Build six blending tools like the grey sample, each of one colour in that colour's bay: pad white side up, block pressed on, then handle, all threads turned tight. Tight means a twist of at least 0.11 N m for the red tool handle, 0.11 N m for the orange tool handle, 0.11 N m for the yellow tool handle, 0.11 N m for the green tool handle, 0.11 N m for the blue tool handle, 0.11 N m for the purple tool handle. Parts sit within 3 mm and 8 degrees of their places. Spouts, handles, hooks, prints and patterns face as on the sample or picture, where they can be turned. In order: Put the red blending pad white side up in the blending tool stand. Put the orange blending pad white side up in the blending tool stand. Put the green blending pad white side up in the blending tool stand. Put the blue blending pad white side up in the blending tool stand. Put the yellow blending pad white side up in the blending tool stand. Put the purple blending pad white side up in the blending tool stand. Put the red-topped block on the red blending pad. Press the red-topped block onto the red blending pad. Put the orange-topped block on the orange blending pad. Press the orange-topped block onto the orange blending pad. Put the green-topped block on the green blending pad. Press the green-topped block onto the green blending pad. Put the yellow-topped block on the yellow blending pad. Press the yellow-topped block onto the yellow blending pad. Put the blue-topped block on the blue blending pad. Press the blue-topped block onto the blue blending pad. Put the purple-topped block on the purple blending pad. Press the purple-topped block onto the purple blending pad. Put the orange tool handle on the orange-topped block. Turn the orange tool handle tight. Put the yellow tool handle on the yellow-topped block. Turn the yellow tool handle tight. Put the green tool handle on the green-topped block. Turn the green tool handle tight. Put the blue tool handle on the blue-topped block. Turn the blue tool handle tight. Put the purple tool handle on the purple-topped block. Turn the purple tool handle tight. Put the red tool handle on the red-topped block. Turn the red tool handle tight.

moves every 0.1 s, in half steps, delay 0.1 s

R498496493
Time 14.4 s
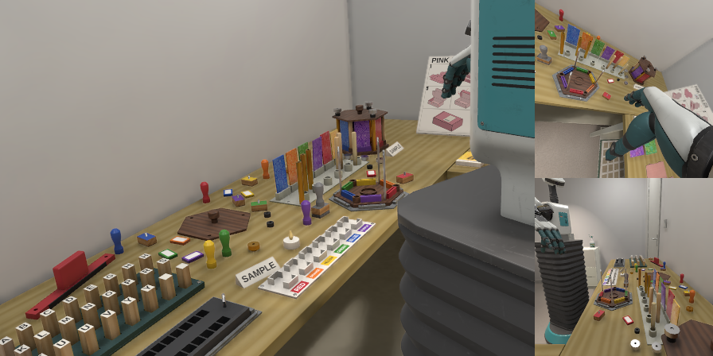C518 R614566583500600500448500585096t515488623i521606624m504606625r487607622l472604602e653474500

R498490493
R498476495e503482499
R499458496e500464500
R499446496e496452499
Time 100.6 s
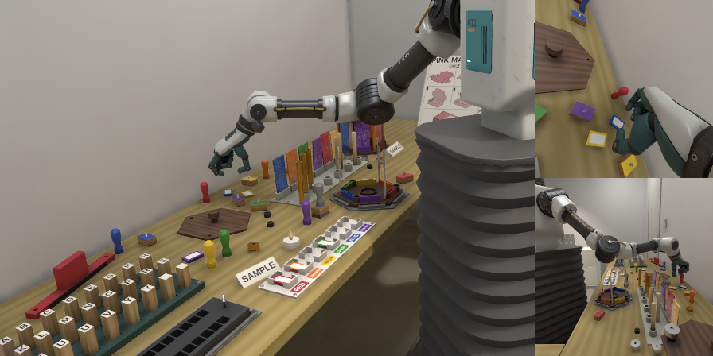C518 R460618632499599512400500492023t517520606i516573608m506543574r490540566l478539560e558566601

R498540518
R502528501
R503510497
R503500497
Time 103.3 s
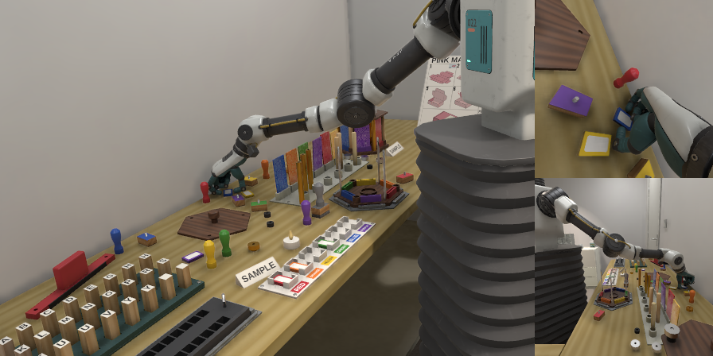C518 R456634634499599514400500493017t517524606i517570607m506543574r490540566l478539560e549566593

Ri500496501
Rt499497500i500496501
Ri500496501
Ri501495500
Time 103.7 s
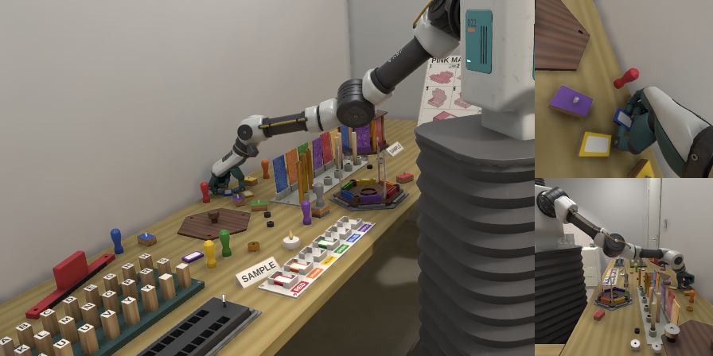C518 R456634634499599514400500493016t517523606i517565607m506543574r490540566l478539560e549566593

hold
Ri500495500
Rt501502500i500499500
Rt501504499i500499499m500500498r500500497l501501498
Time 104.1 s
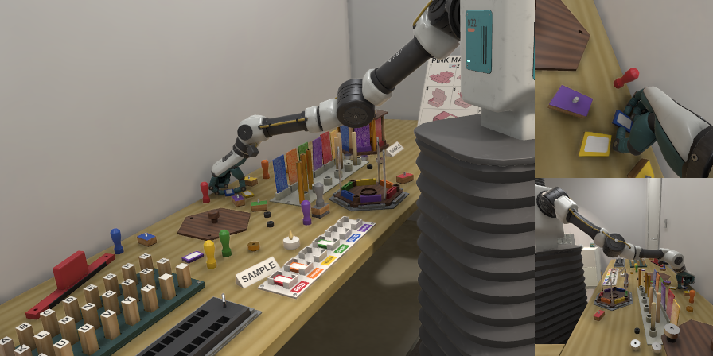C518 R456634634499599514400500493015t517522606i518562607m506543574r490540566l478539560e549566593

Rm500500497
Rt500503499i501497499m500500497r500500497l501501497
Ri500497500m500500497r500500497
Rm500500497l500500498
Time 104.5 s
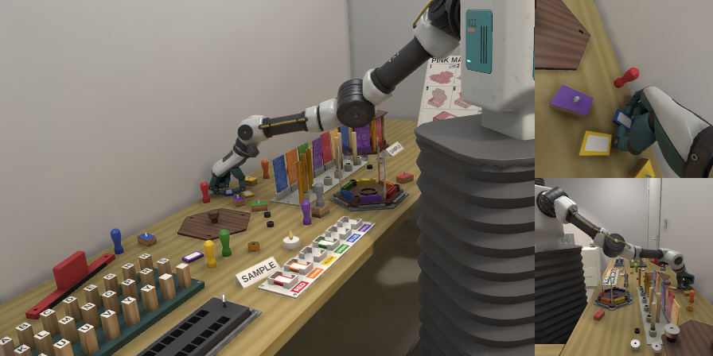C518 R457634634499599514400500493013t518525606i518563607m506543570r490540563l479540557e549566593

Rm500500497r500501497l500500498
R505484498
R505462498
R510440491500498500500m500501499r500501499l500501499
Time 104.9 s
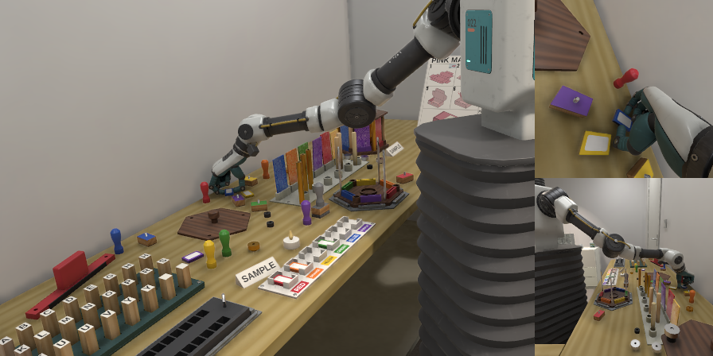C518 R457631634499599514400500493012t517526606i518563608m506543567r490541560l479540555e551567594

R523432472500492500500
R537432456500488500500
R547434440500484500500
R553434430500482500500
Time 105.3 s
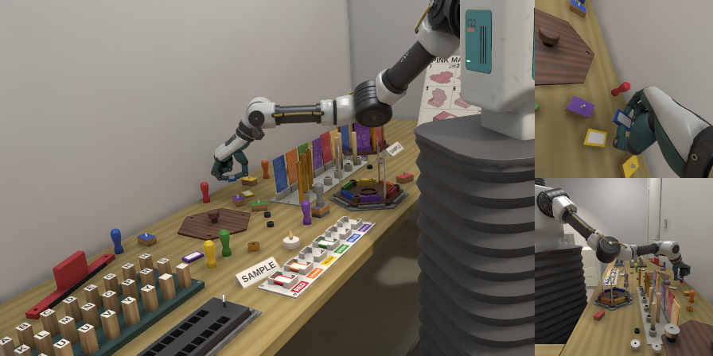C518 R463618626498599515401500486013t517526606i518563608m506544567r490542559l478541554e566569604

R557434425498480499500
R559434423498478499500
R559440423498478499500
R561448420498478499500
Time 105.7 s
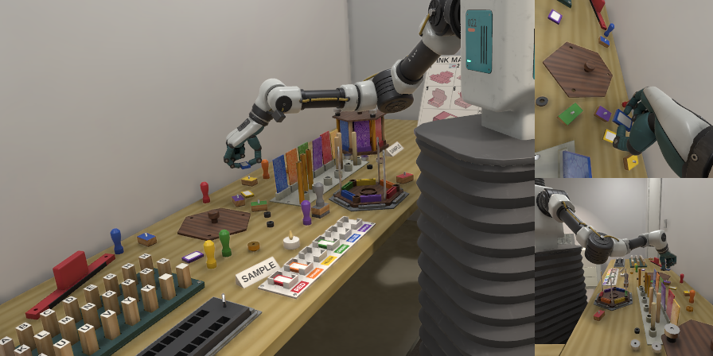C518 R475605610495599514404500471013t517526606i518563608m506544567r490542559l478541554e580561617

R563470414498478499500
R566492409498476499500
R566508409498476499500
R566514409498474499500
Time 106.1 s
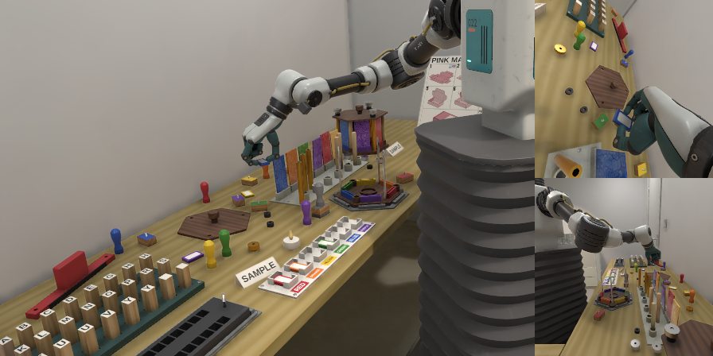C518 R488602592493599513410500455013t517526606i518563608m506544567r490542559l478541554e588550626

R566520411498474499500t499501500i501496498
R565522413499476497500
R564524410501476498500
R563524412500476500500
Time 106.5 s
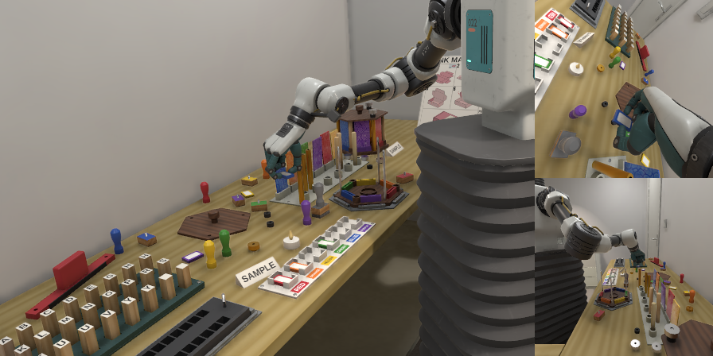C518 R502607574491599512420500440013t517525607i518562607m506544567r490542559l478541554e596562619

R564524410498476499500
R564524410498476499500
R564526410500476500500
R563528414500478500500
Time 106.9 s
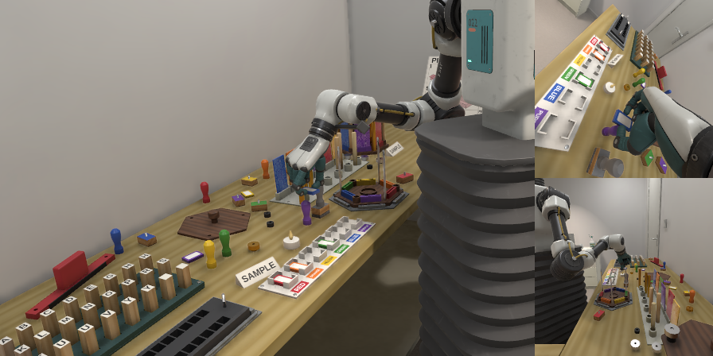C518 R516613555489599510432499427013t517525607i518562607m506544567r490542559l478541554e608584595

R557538418501478498500
R549550428501480498500
R531552454
R513546481500496500500
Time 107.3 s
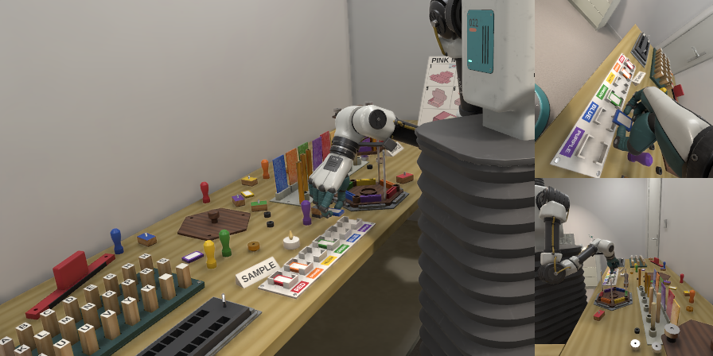C518 R526623541488599508441500419013t517525607i518562607m506544567r490542559l478541554e619593565

R501530496
R498512499
hold
hold
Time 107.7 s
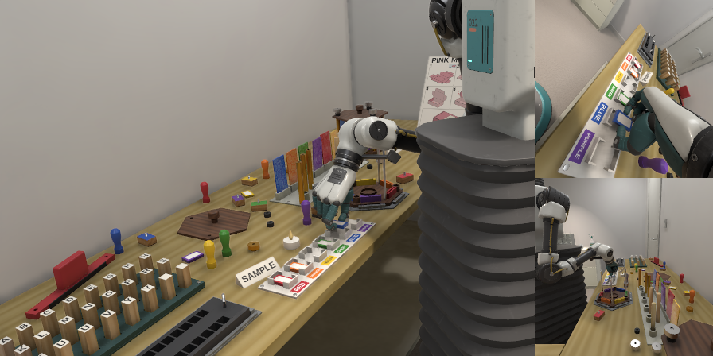C518 R526627541488599508442500419013t517525607i518562607m506544567r490542559l478541554e621593564

hold
R499498497
hold
R496502499
hold
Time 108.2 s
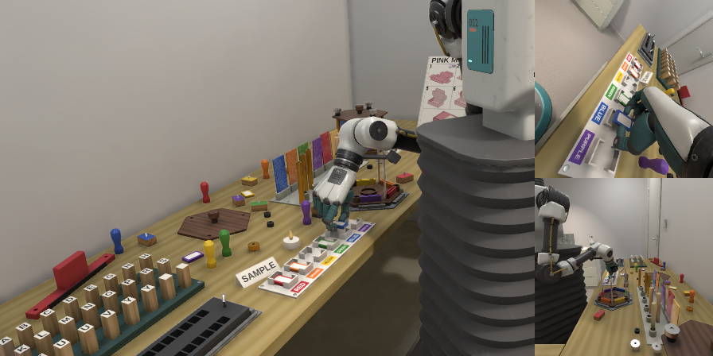C518 R526627541488599508442500419013t517525607i518562607m506544567r490542559l478541554e620593564

hold
hold
R501500498500502500500
R501504498501506498500
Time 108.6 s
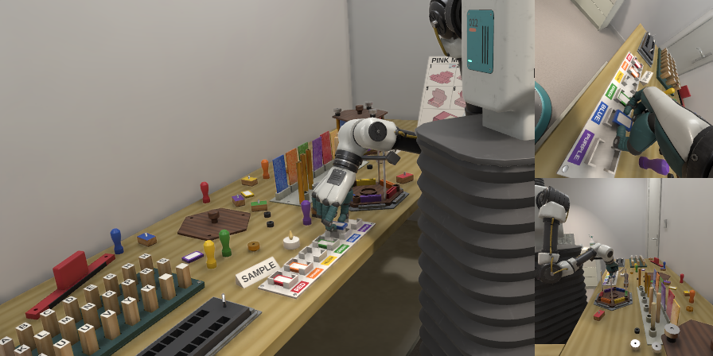C518 R525627541488599508441500419013t517525607i518562607m506544567r490542559l478541554e620593564

R501508498
R499510497
R501512498500496500500
R501510498500492500500
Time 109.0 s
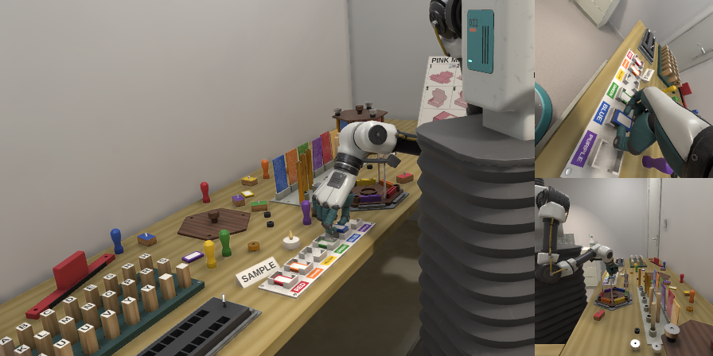C518 R526630541489599508440500420013t517525607i518562607m506544567r490542559l478541554e621593563

R501508498
R499508497t499501499i500497499
R499508497t499500499i500498499
R499506497m500500501r500500501
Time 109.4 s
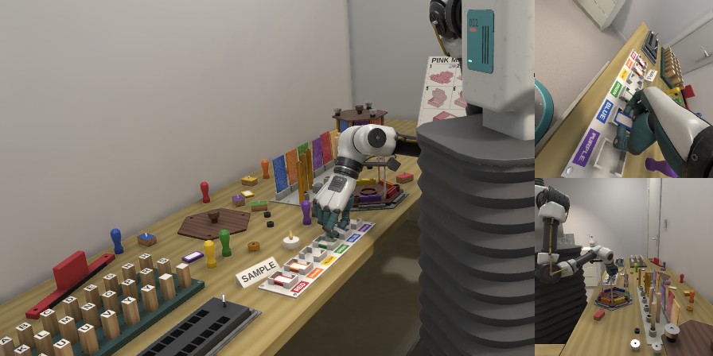C518 R526632541489599508442500418013t517525606i518562607m506544567r490542559l478541554e621593563

Rl501499501
hold
hold
R499498497500502500500i500499500
Ri500499500l500501499
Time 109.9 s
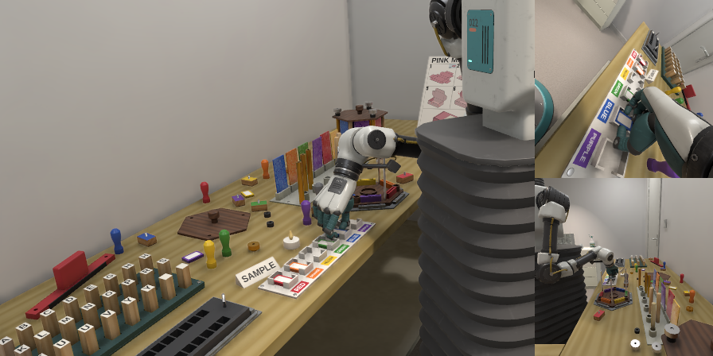C518 R526632541489599508442500418013t517525606i518562607m506544567r490542560l479540555e621593563

R499498497500502500500t500498500i500502500
R498494499t500495501i500504499
R498488499t499493500i499510499m500500502r500500501l500499501
R501480498i499509500m500499504r500499503l500498503
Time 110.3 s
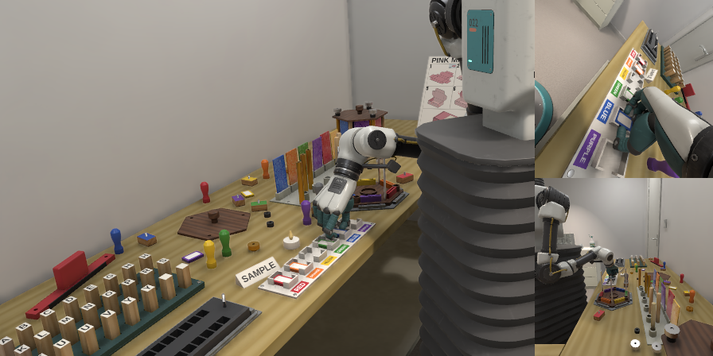C518 R526632541489599508441500419018t516521607i518565607m506544568r490542560l478541554e621593563

R501470498t500501500m500499505r500498503l500499504
R499464497m500500504r500499503l501499504
R499468497t501502500r500500502l501500502
R499476497m500500502r500500502l500500502
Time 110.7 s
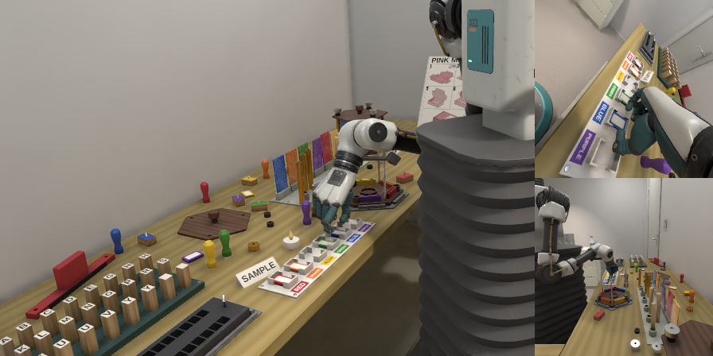C518 R526627541489599508441500419023t516520607i517573607m506543572r490540563l478539558e620593564

R499486497r500500502l500500501
R499494497
hold
hold
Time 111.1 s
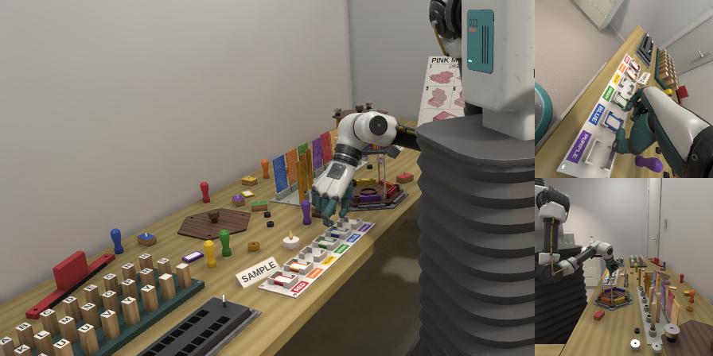C518 R526624541489599508441500419022t517521606i517573607m506543574r490540566l479539560e619594564

R476488513499504497500
R449476529497508497500
R428466547497512497500
R418462556496514494500
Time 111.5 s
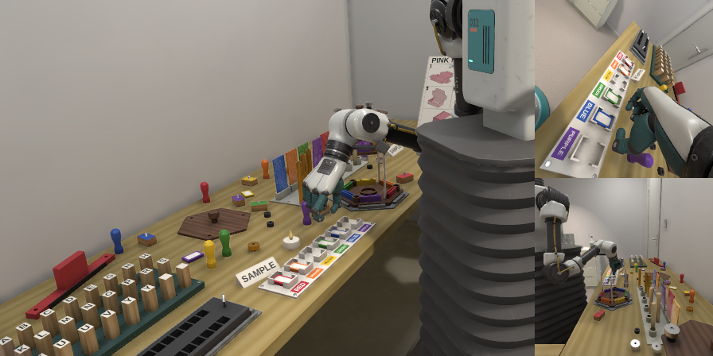C518 R517620547491599507437500422022t517521606i517573607m506543574r490540566l479539560e609592578

R416460563496516494500
R418462569496518494500
R421466572494518494500
R424470575493516495500
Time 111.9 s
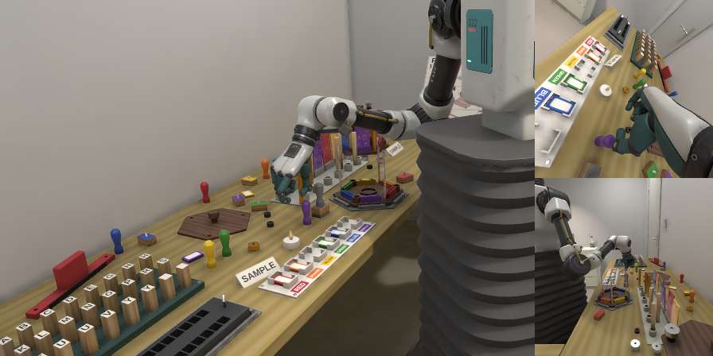C518 R502614560496600505429501429022t517521606i517573607m506543574r490540566l479539560e596584596

R431474581493516495500
R435474587495518496500
R438472590495518496500
R444474591493518495500
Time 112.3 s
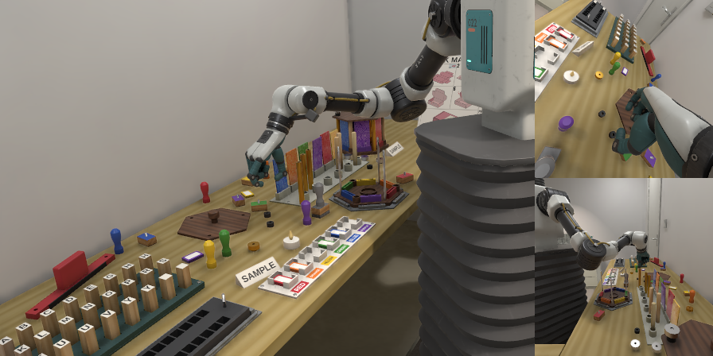C518 R488608578500600500421500439022t517521606i517573607m506543574r490540566l479539560e584570611

R451474595493518495500
R454478598493518495500
R462496599494516498500
R467516599494516498500
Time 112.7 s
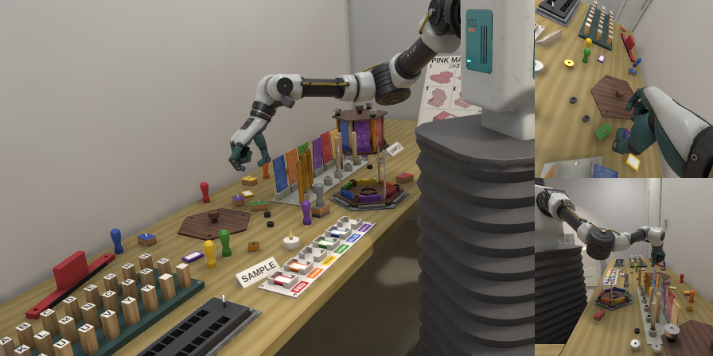C518 R476604601504600493413500451022t517521606i517573607m506543574r490540566l479539560e575559617

R474534597495516496500
R477546594495516496500
R485560584494512498500
R490566569496510499500
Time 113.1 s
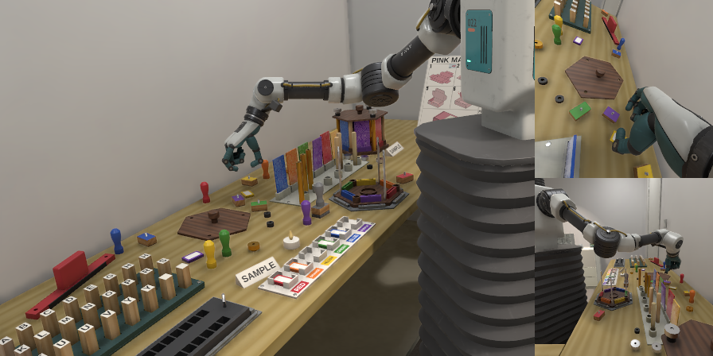C518 R472612619505599489409500459022t517521606i517573607m506543574r490540566l479539560e568559614

R497562539
R500548513
R503530499502500501500
R503512497
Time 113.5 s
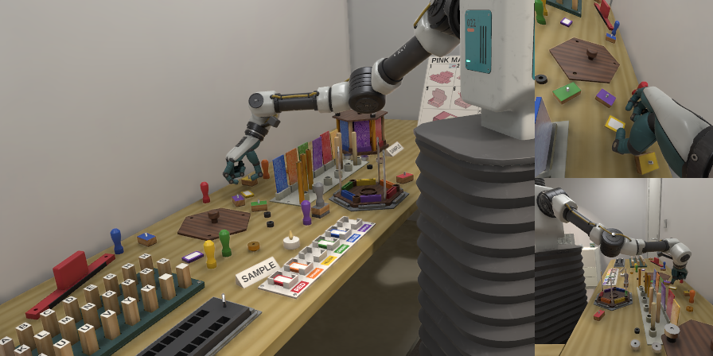C518 R470625626505599487407500462022t517521606i517573607m506543574r490540566l479539560e558561607

hold
hold
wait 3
R507494498
R507492498
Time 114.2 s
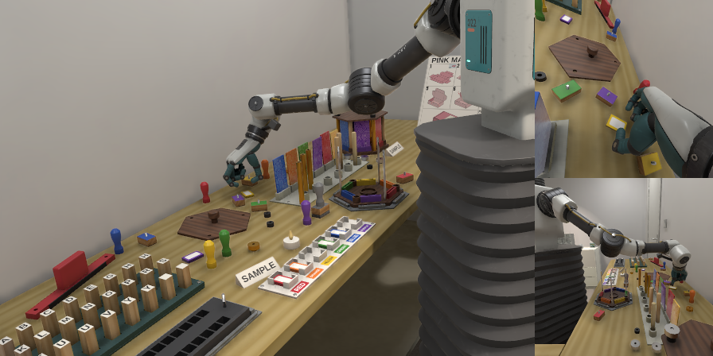C518 R471626626505599487407500462022t517521606i517573607m506543574r490540566l479539560e558561606

hold
R503494497
hold
hold
R503502497500502500500
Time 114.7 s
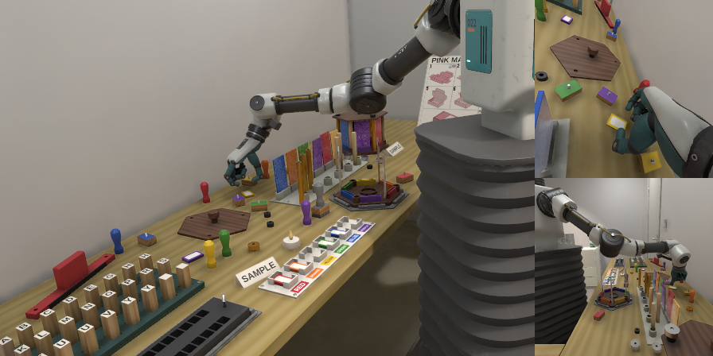C518 R471626627505599487407500462022t517521606i517573607m506543574r490540566l479539560e560562607

R504514495
R505524493
R504526495
R503524497501502503500
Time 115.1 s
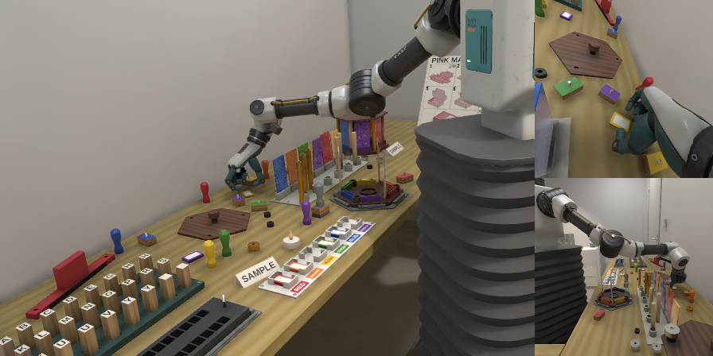C518 R471630626505599487407500463022t517521606i517573607m506543574r490540566l479539560e558563605

R503522497
R503514497
R501504496500500500500
R503498497
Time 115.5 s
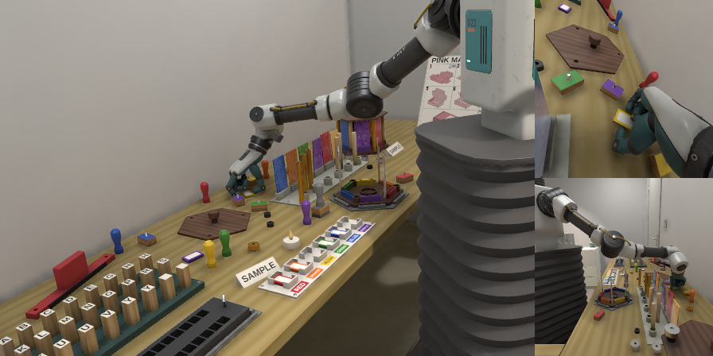C518 R471634626504599487407499464023t517521606i517573607m506543574r490540566l479539560e557563603

hold
Rt500501500i500499500
Rt500505500i500495500
hold
Ri500495500
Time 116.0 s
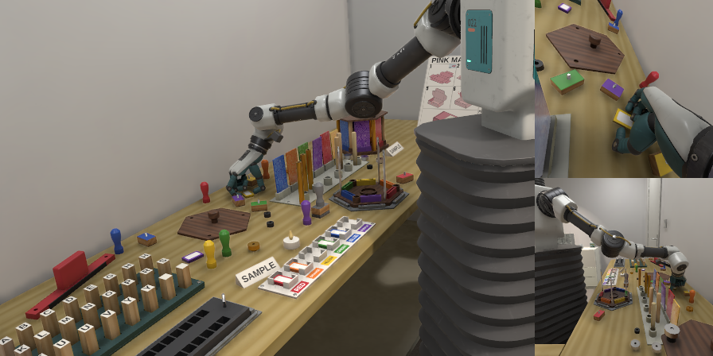C518 R471634626505599487407500464018t517524606i517569607m506543574r490540566l479539560e556563603

Ri500495500
hold
Rt500497500i501495500
Rt500499500i500499500
